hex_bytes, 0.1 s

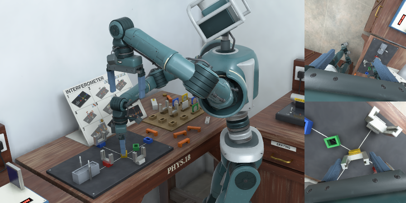R -190 910 1692, 0 100 0, 5 0 -100, 78. L -115 495 1298, 0 100 -1, -82 0 57, 110. Base. Camera 1824, -2 38 92, 100 7 0

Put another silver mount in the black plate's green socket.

80D7E47297FD7FF81C488800800800800800800000800800800
